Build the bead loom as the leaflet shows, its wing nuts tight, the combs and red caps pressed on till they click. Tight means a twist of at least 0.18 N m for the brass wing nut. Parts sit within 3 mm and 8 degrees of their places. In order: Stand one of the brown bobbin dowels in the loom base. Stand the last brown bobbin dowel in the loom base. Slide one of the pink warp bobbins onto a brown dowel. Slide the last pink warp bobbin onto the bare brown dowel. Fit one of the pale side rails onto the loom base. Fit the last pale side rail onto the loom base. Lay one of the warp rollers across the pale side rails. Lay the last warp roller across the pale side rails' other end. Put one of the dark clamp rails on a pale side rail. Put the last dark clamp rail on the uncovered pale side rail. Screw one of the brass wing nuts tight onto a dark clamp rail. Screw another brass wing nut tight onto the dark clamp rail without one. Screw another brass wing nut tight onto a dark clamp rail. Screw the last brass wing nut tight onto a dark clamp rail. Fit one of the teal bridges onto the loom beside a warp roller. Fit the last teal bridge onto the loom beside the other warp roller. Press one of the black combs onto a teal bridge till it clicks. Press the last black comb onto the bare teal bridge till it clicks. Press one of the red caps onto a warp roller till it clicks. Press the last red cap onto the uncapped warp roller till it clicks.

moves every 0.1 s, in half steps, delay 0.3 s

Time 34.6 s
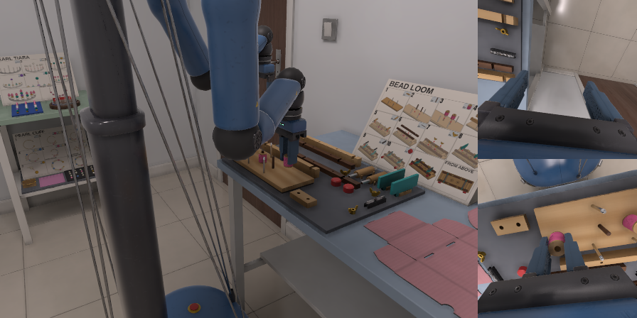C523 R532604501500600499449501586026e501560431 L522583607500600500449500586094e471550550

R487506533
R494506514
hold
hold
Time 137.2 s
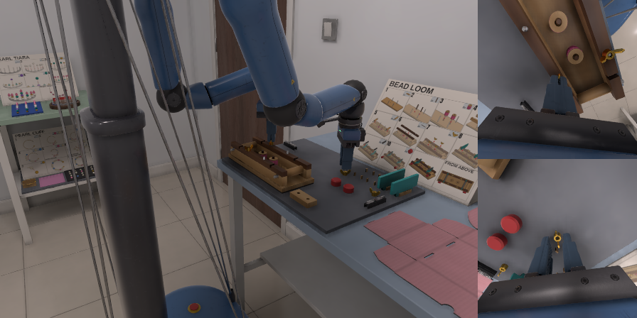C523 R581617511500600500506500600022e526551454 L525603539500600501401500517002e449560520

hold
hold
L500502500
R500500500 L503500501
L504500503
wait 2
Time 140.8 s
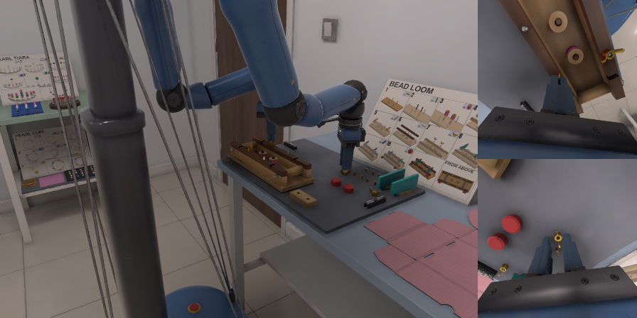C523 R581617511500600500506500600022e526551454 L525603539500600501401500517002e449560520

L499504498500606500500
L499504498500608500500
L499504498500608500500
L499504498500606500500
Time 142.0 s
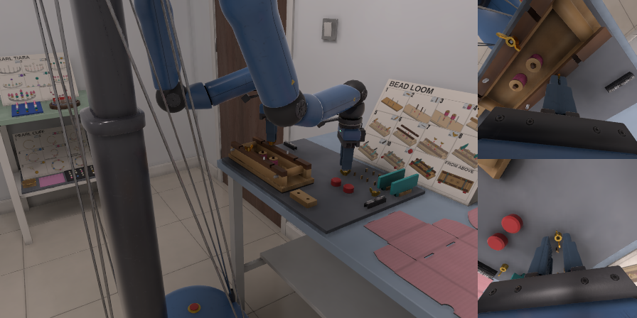C523 R581617511500600500506500600022e526551454 L525604538501600500553499585002e449560520

L500502500500608500500
L500500500500608500500
L500500500502606499500
L500500500502608499500
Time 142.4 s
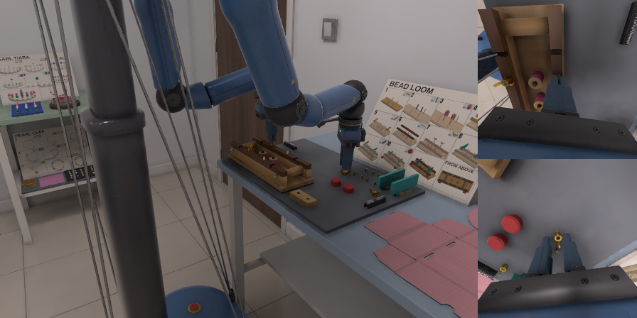C523 R581617511500600500506500600022e526551454 L525604538500600500599500510002e449560520

L500500500500606500500
L500500500500598500536
L500500500500562500500
hold
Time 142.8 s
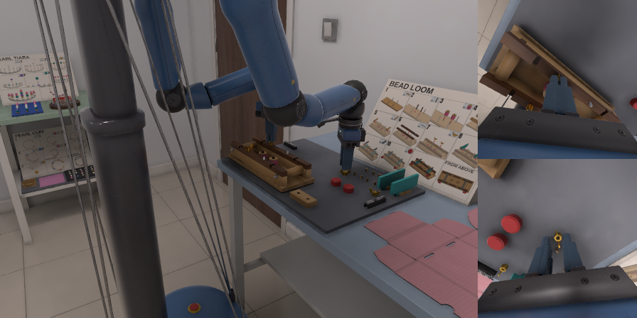C523 R581617511500600500506500600022e526551454 L525604538500600500581500442002e449560520

hold
hold
hold
hold
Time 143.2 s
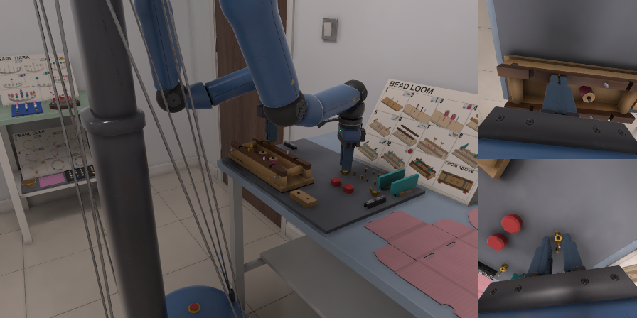C523 R581617511500600500506500600022e526551454 L525604538500600500546500411003e449560520

hold
L500500500500494500500
L500500500500456500500
L500498500500414500500
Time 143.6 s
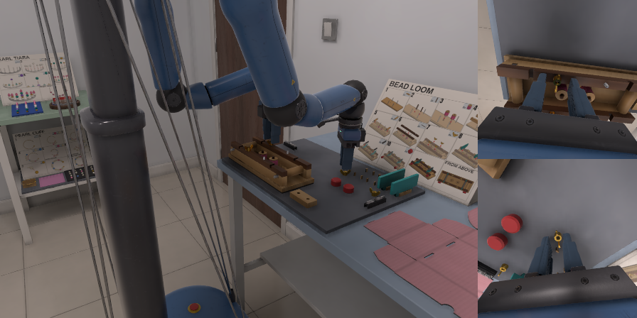C523 R581617511500600500506500600022e526551454 L525604538500600500546500411038e449560520

L500498500502394499500
L500500500502392499500
L499500498500392500500
L499498498500392500500
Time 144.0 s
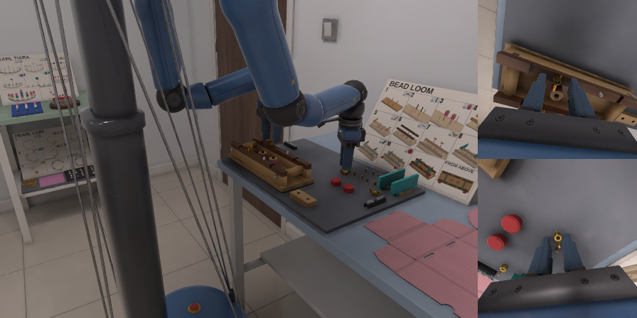C523 R581617511500600500506500600022e526551454 L525604538500600500573500432038e449560520

L500498500500392500500
L500500500500392500500
L500500500499392498500
L500498500499392498500
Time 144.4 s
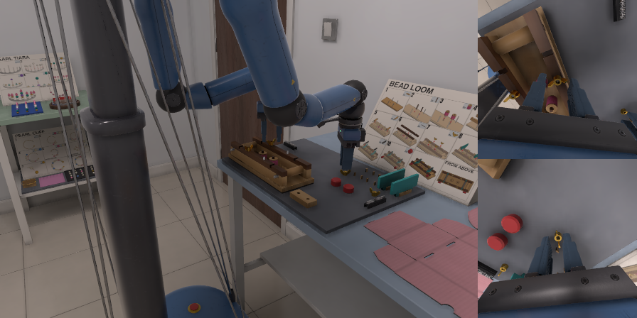C523 R581617511500600500506500600022e526551454 L525604538500600501600500508038e449560520

L500498500500392500500
L500500500500392500500
L500500500500392500500
L500500500498392501500
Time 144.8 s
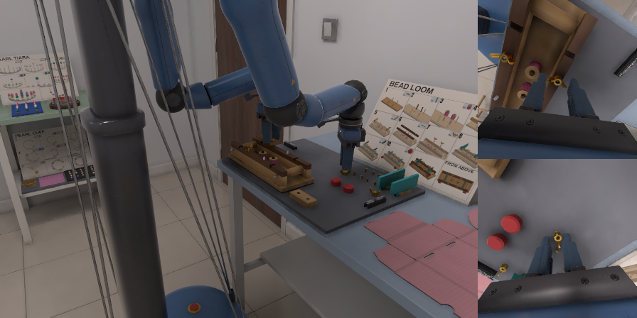C523 R581617511500600500506500600022e526551454 L525603538501600500553499585038e449560520

L500498500498392501500
L500498500500392500500
L500500500500392500500
L500500500500392500500
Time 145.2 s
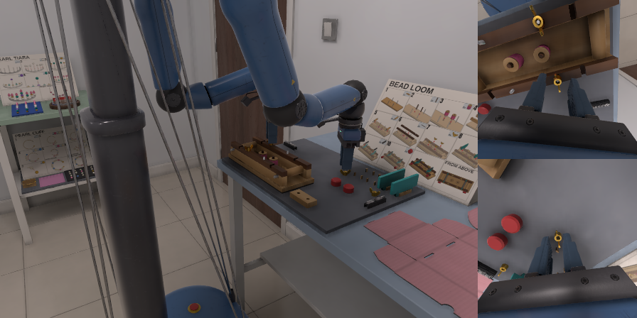C523 R581617511500600500506500600022e526551454 L525603538500600500483500599038e449560520

L500498500500392500500
L500498500500392500500
L500500500500392500500
L498500501502392499500
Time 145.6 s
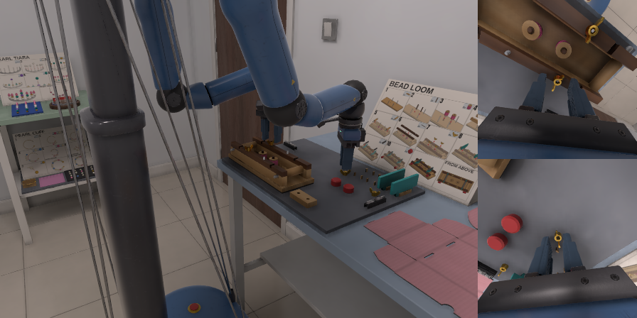C523 R581617511500600500506500600022e526551454 L525603538500600500411500545038e449560520

L498500501502392499500
L500500500499392498500
L500498500499392498500
L499498498500392500462
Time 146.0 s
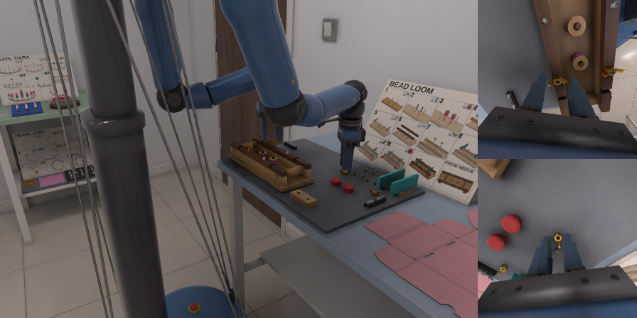C523 R581617511500600500506500600022e526551454 L525603539500600500403500474038e449560520

L499500498500392500500
L500500500500400500500
L500498500500438500500
L500498500500480500500
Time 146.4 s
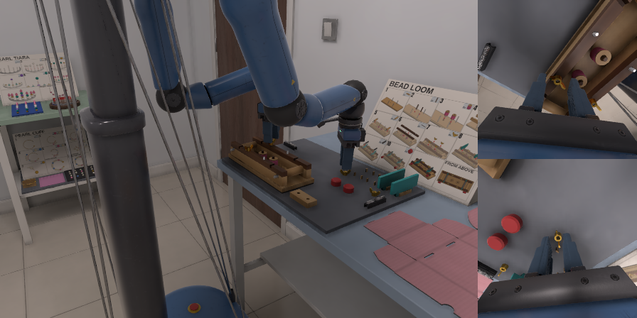C523 R581617511500600500506500600022e526551454 L525603538500600500464500407038e449560520

hold
hold
hold
hold
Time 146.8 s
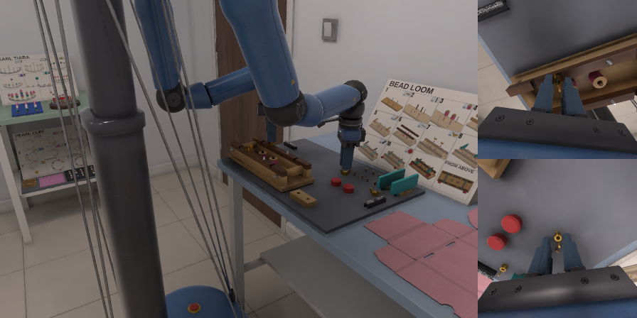C523 R581617511500600500506500600022e526551454 L525603538500600500501500400005e449560520

hold
L500500500500546500500
L500500500500592500500
L500500500500606500500
L500500500500608500500
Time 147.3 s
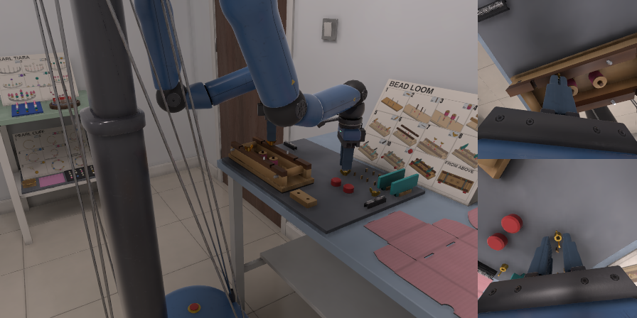C523 R581617511500600500506500600022e526551454 L525603538500600500495500400002e449560520

L500500500500608500500
L500500500500608500500
L500500500500608500500
L500500500500608500500
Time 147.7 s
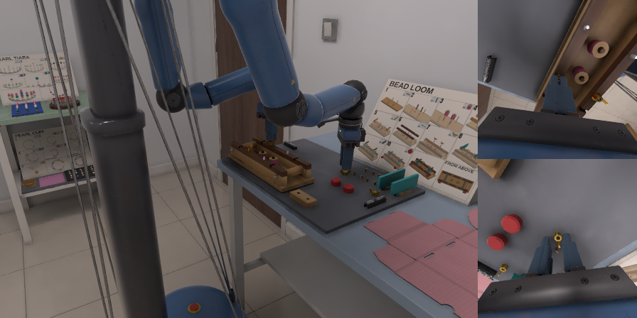C523 R581617511500600500506500600022e526551454 L525603539500600500418500443002e449560520

L500500500500608500500
L500500500500608500500
L500500500500608500500
L500500500500608500500
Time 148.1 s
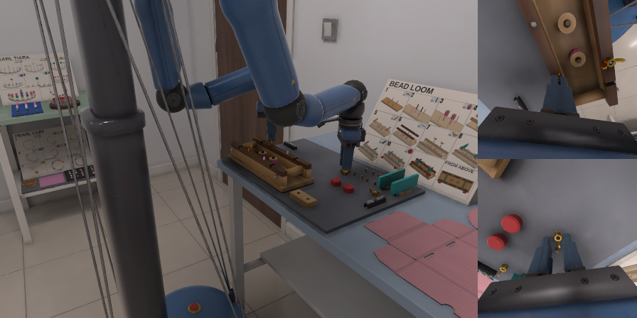C523 R581617511500600500506500600022e526551454 L525603539500600500401500512002e449560520

L500500500500608500500
L500500500500608500500
L500500500502608499500
L500500500502608499500
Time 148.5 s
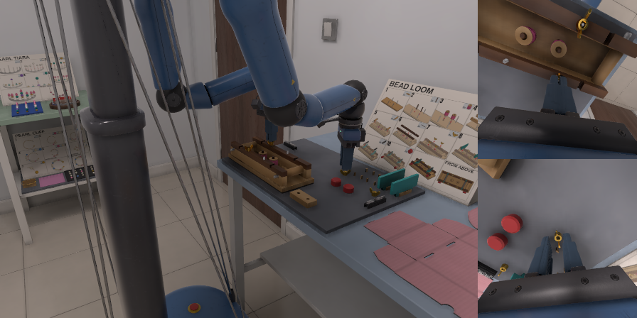C523 R581617511500600500506500600022e526551454 L525603539500600500442500581002e449560520

L500500500500608500500
L500500500500608500500
L500500500500608500500
L500500500500608500500
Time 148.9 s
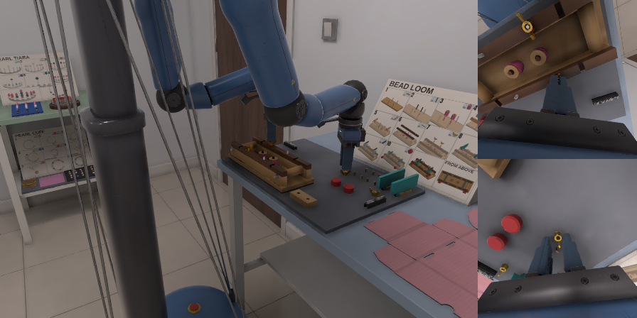C523 R581617511500600500506500600022e526551454 L525603538500600500520500598002e449560520

L500500500500610500500
L500500500502610499500
L500500500502608499500
L500500500500608500500
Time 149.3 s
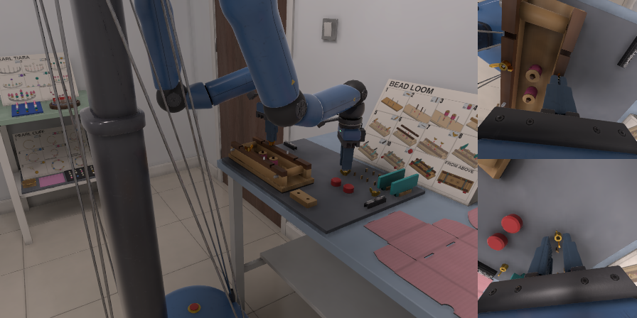C523 R581617511500600500506500600022e526551454 L525603538500600500591500541002e449560520

L500500500500608500500
L500500500500608500500
L500500500500608500500
L500500500500600500536
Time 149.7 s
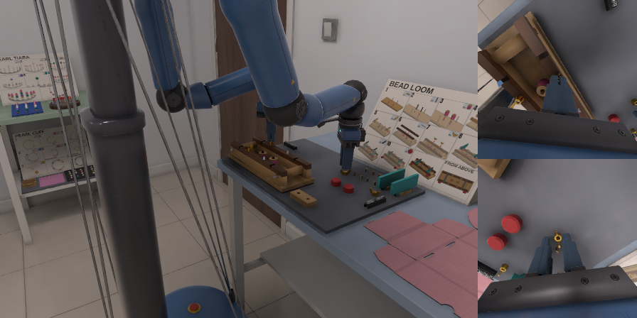C523 R581617511500600500506500600022e526551454 L525603538500600500596500471002e449560520

L500500500500562500500
hold
hold
L500500500500500500500
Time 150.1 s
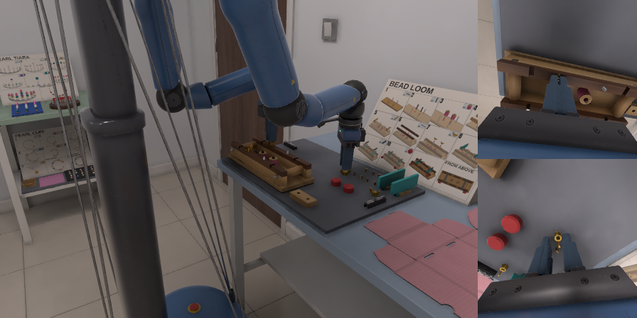C523 R581617511500600500506500600022e526551454 L525603538500600500547500412002e449560520

hold
hold
hold
L500500500500492500500
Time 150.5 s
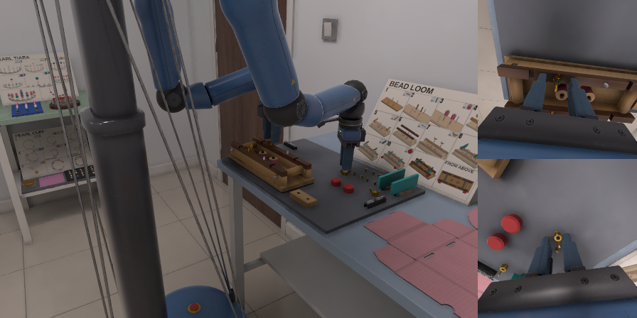C523 R581617511500600500506500600022e526551454 L525603539500600500546500411038e449560520

L500500500500454500500
L500498500500414500500
L499498498500396500500
L499500498500392500500
L500500500500392500500
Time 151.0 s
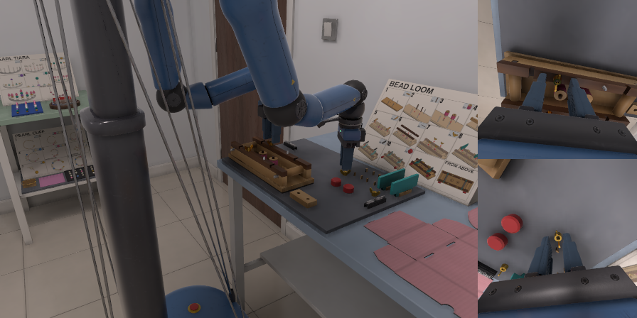C523 R581617511500600500506500600022e526551454 L525603539500600500566500425038e449560520

L500500500500392500500
L500500500500392500500
L500500500500392500500
L500500500500392500500
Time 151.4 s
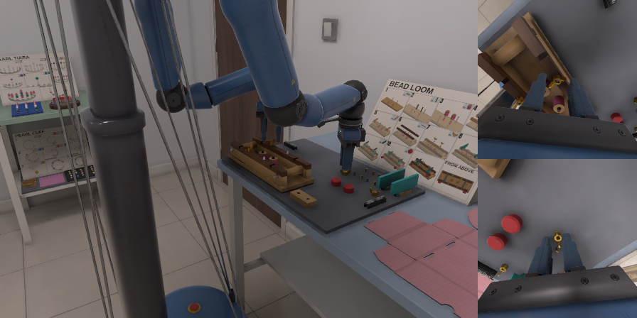C523 R581617511500600500506500600022e526551454 L525603538500600500599500488038e449560520

L500498500500394500500
L500498500500392500500
L500500500500392500500
L500500500500392500500
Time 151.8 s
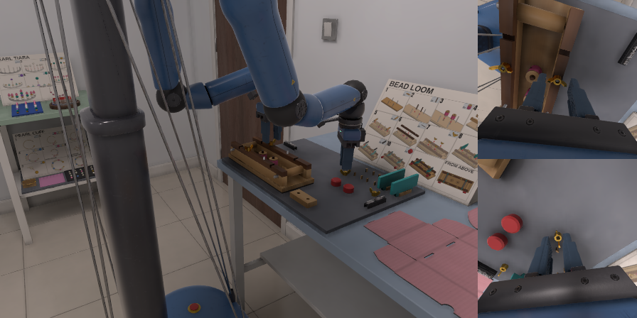C523 R581617511500600500506500600022e526551454 L525604538500600500576500565038e449560520

L500500500500392500500
L500500500500392500500
L500500500500392500500
L500498500500392500500
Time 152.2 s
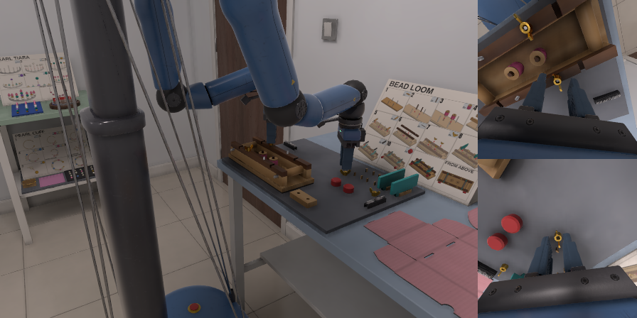C523 R581617511500600500506500600022e526551454 L525603538500600500503500600038e449560520

L498498501500392500500
L498500501499392498500
L500500500499392498500
L499500498500392500500
